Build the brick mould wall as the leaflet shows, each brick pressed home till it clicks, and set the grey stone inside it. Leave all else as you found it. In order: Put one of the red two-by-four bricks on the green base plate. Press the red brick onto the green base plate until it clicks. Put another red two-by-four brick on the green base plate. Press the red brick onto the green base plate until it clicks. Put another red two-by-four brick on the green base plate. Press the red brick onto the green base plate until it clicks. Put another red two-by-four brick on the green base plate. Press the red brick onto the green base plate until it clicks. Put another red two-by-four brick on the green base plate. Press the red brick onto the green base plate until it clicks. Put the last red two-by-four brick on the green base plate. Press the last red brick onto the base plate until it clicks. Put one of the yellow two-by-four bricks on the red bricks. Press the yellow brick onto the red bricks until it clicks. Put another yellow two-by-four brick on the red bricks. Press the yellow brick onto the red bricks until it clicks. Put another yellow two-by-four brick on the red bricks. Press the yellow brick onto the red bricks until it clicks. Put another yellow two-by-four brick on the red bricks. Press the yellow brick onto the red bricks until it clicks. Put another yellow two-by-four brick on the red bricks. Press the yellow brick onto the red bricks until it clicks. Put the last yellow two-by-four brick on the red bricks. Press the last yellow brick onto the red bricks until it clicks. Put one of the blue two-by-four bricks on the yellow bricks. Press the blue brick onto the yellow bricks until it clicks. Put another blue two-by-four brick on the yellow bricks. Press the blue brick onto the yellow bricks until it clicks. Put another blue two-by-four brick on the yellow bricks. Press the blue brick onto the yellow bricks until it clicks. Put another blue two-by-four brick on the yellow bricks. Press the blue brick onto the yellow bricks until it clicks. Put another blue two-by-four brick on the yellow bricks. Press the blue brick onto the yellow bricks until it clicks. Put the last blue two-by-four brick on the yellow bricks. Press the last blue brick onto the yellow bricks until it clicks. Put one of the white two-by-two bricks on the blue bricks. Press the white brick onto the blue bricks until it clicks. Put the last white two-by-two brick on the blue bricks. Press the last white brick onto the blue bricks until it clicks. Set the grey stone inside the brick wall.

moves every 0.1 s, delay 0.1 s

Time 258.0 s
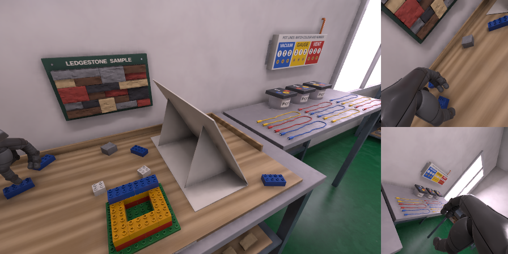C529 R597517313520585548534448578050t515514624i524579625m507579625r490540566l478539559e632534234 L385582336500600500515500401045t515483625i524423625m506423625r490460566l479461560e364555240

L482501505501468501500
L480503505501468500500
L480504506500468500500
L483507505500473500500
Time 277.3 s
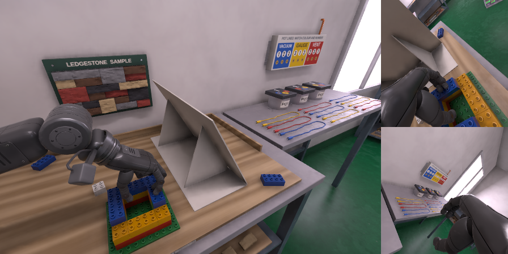C529 R597517313520585548534448578050t515514624i524579625m507579625r490540566l478539559e632534235 L471584320496600499410496456046t515485624i524425624m506424623r490460566l479460559e382548277

R496505506499499500500 L497510498i501492502m501493504
R492516512497498501500 L497490499i500491502
R488529518495497502500 L493476499497498503500m501494503
R485539522493495503500 L485468500500493500500i500497500
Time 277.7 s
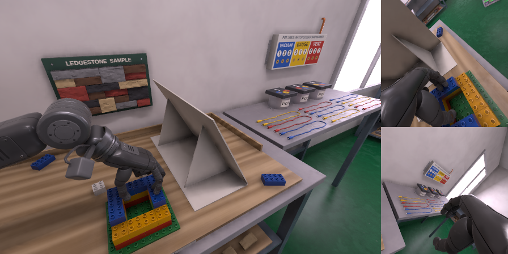C529 R595521315519587546533450580050t515514624i524579625m507579625r490540566l478539559e632534235 L470581319493600496411492456053t515485624i524417626m507418627r490460566l478461560e383547276

R482544522491493503500 L474465499502487497500i500503499m499502499
R481546523490492503500 L466462499504481494500i500504499m499504498
R481545524489492503500e497502513 L462461500506477492500i500504499e477495464
R482546525488492504500 L462462500508475491500
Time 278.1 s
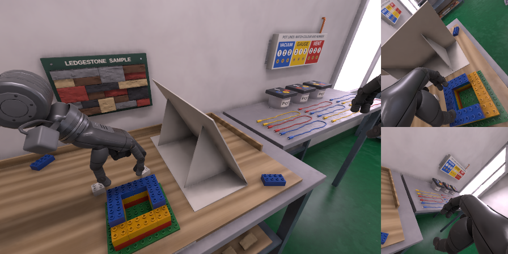C529 R588540324511593536527462589050t515514624i524579625m507579625r490540566l478539559e632538239 L460567319499600500421499438051t515485624i524419626m506419626r490460566l478461560e378544269

R482546525488492503500 L464463500509474492500
R482547525488492503500 L466464499510474493500
R482547525488492502500 L468464499510473494500
R482547525488492502500e490504525 L468465499511473495500
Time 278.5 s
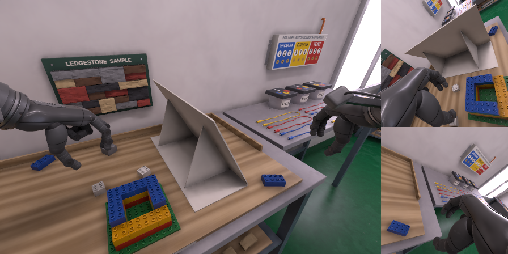C529 R581557333505597522519477596050t515514624i524579625m507579625r490540566l478539559e630539247 L447554320508599512445514418050t515485624i524421625m506420625r490460566l478461560e371544256

R482546525489492502500e487503527 L469466499511473496500
R482548525490492501500e487506527 L468465499512473497500
R485544520492494501500e488507524 L469465498512473498500
R489536514494496501500 L468464499512474499500
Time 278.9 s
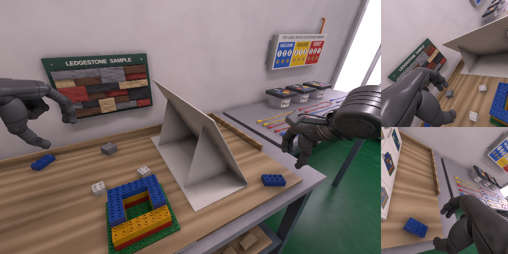C529 R573579344501600504507496600050t515514624i524579625m507579625r490540566l478539559e625540258 L433538321505594532485533407050t515485624i524421625m506420625r490460566l478461560e368543249

R494523507497498500500 L467462499512474500500
R498510502499499500500 L466462499511476502500
L469464499509479502500
L475469500507484502500e505487503
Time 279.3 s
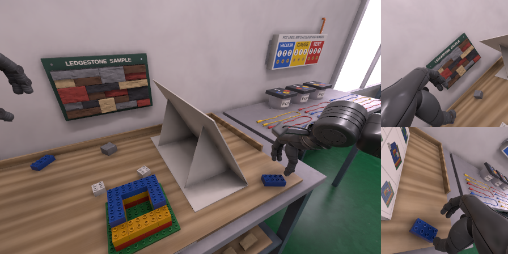C529 R571587347500600500504500600050t515514624i524579625m507579625r490540566l478539559e622543263 L418523321491588547517548414050t515485624i524421625m506420625r490460566l478461560e369539248

L483480500504490502500e502492500
hold
L498497499
hold
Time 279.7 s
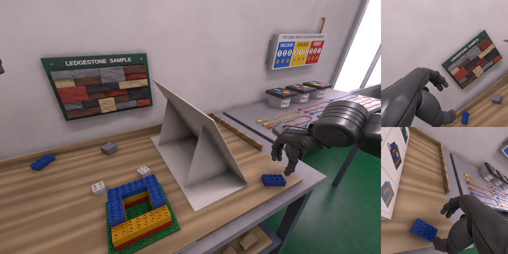C529 R571587347500600500504500600050t515514624i524579625m507579625r490540566l478539559e622543263 L412516322484585549526552419050t515485624i524421625m506420625r490460566l478461560e370536249

L501499499
hold
hold
L501500499
L502500499
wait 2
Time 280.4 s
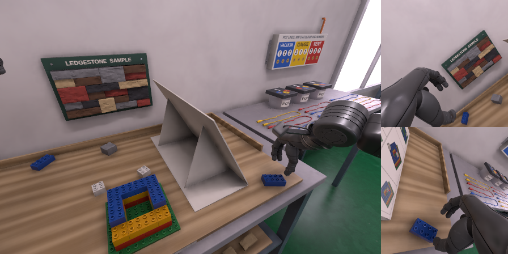C529 R571587347500600500504500600050t515514624i524579625m507579625r490540566l478539559e622543263 L413516322484585549526552419050t515485624i524421625m506420625r490460566l478461560e370536249

hold
R500506493500499500500
R499513488501497500500
R499511489
R500504495
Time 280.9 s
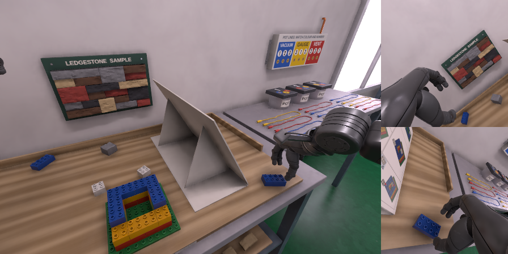C529 R571590344500600500502500600050t515514624i524579625m507579625r490540566l478539559e623544261 L413516322484585549526552419050t515485624i524421625m506420625r490460566l478461560e370535249

hold
R500499499
hold
R500504499t500504500i500495500m500495500
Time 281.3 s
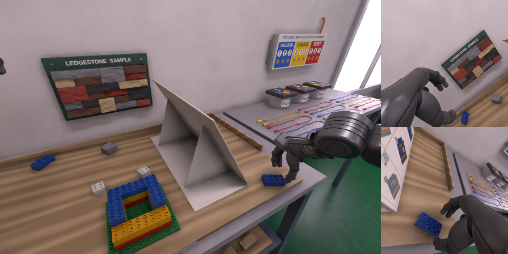C529 R571591344500600501501499600050t515514624i524579625m507579625r490540566l478539559e624545260 L413516322484585549526552419050t515485624i524421625m506420625r490460566l478461560e370535249

R500515499
R500520499499500500500t500504500i500495500m500495500
R500515499t500504500i500495500m500495500
R500507499i500495500m500495500
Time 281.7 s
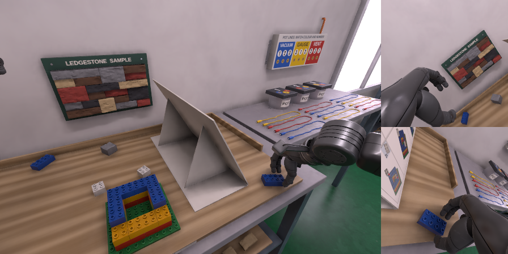C529 R571597344500600500501500600041t515518624i524574625m507574625r490540566l478539559e624547261 L413516322484585549526552419050t515485624i524421625m506420625r490460566l478461560e370535249

Rt500504500i500495500m500495500
Rt500503500i500495500m500495500
Rt500504500i500495500m500495500
Ri500495500m500495500
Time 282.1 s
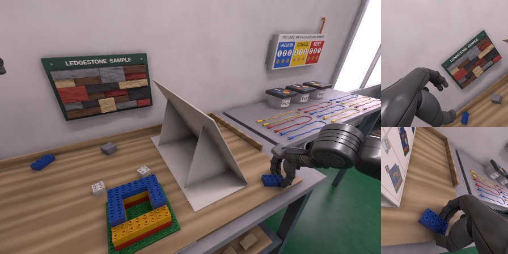C529 R571598344500600500501500600031t515522624i524568625m507567625r490540566l478539559e624548261 L413516322484585549526552419050t515485624i524421625m506420625r490460566l478461560e370535249

Rt500499500i499499500m500498500
Rt501506499i499497499m499498499
Rt501512498i499495498m499496498r500500497l501500498
R500491499t501517496i499493498m499494497
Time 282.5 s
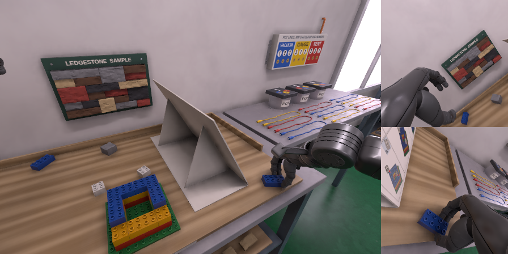C529 R571598344500600500501500600029t515522624i524566625m506565625r490540566l478539559e624548261 L413516322484585549526552419050t515485624i524421625m506420625r490460566l478461560e370535249

R500477499r500500497l501500497e499490499
R493464493t501516496i499492498m500493497r500500497e498483498
R481461480t501515497i499491498l500500498
R468467468r500500497l500500498
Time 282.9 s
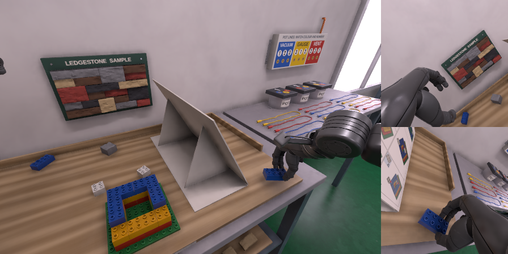C529 R569589342500600500501500600027t515524624i524566625m506565625r490540562l479540556e624545260 L413517322484585549526552419050t515485624i524421625m506420625r490460566l478461560e370536249

R460480459
R456488456i499492498m500493498r500501497l500501498
R454492454e488484510
R454493454r500501498l500501498e482480514
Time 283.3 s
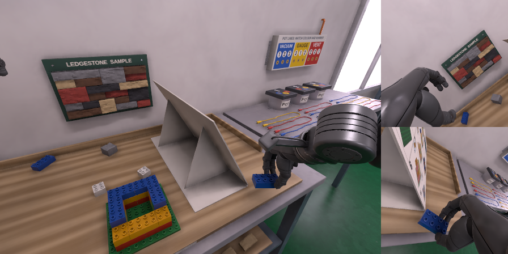C529 R552581327500600500501500600027t514523624i524565625m506565625r490540559l479540554e622539262 L413517322484585549526552419050t515485624i524421625m506420625r490460566l478461560e370536249

R455493454e479478516
R452493458e470476522
R448494463500499500500r500501499l500501498e461474527
R444495472499496500500e453476530
